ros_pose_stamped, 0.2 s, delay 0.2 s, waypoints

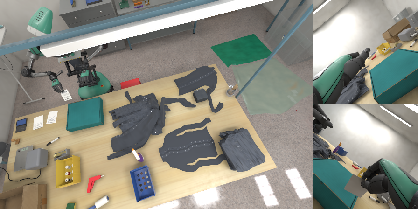R 582 -13 228, 65 22 -73, 69 23 69, 0, tips 15 43 124, 21 53 124, 3 53 124, -12 49 121, -27 52 110. L 571 235 238, 58 -11 -80, -79 14 -60, 0, tips 64 -96 80, 23 -80 105, 5 -84 111, -13 -78 105, -31 -68 91. Base. Camera 1613 833 1450, -44 4 -90, 24 97 -8
right_pose: {position: {x: 0.5824, y: -0.0132, z: 0.2275}, orientation: {x: 0.541, y: 0.755, z: 0.300, w: 0.217}}
right_gripper: {position: 0.0000}
right_thumb: {thumb_x: 0.0145, thumb_y: 0.0427, thumb_z: 0.1239}
right_index: {index_x: 0.0212, index_y: 0.0534, index_z: 0.1244}
right_middle: {middle_x: 0.0035, middle_y: 0.0531, middle_z: 0.1238}
right_ring: {ring_x: -0.0122, ring_y: 0.0488, ring_z: 0.1211}
right_little: {little_x: -0.0272, little_y: 0.0518, little_z: 0.1096}
left_pose: {position: {x: 0.5707, y: 0.2351, z: 0.2382}, orientation: {x: -0.610, y: 0.728, z: -0.243, w: 0.198}}
left_gripper: {position: 0.0000}
left_thumb: {thumb_x: 0.0642, thumb_y: -0.0955, thumb_z: 0.0801}
left_index: {index_x: 0.0233, index_y: -0.0801, index_z: 0.1051}
left_middle: {middle_x: 0.0050, middle_y: -0.0841, middle_z: 0.1107}
left_ring: {ring_x: -0.0135, ring_y: -0.0780, ring_z: 0.1053}
left_little: {little_x: -0.0314, little_y: -0.0683, little_z: 0.0911}
base: {forward: 0.0000, left: 0.0000, turn_left: 0.000}

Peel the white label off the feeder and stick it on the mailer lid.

right_pose: {position: {x: 0.5834, y: -0.0129, z: 0.2268}, orientation: {x: 0.541, y: 0.754, z: 0.301, w: 0.218}}
right_thumb: {thumb_x: 0.0152, thumb_y: 0.0546, thumb_z: 0.1198}
right_index: {index_x: 0.0204, index_y: 0.0442, index_z: 0.1205}
right_middle: {middle_x: 0.0041, middle_y: 0.0469, middle_z: 0.1205}
right_ring: {ring_x: -0.0124, ring_y: 0.0498, ring_z: 0.1204}
right_little: {little_x: -0.0273, little_y: 0.0525, little_z: 0.1096}
left_pose: {position: {x: 0.5716, y: 0.2353, z: 0.2378}, orientation: {x: -0.608, y: 0.732, z: -0.238, w: 0.193}}
left_thumb: {thumb_x: 0.0643, thumb_y: -0.0954, thumb_z: 0.0801}
left_index: {index_x: 0.0233, index_y: -0.0802, index_z: 0.1051}
left_ring: {ring_x: -0.0135, ring_y: -0.0779, ring_z: 0.1053}
left_little: {little_x: -0.0314, little_y: -0.0684, little_z: 0.0911}
base: {forward: 0.1073, left: 0.0000, turn_left: 0.000}
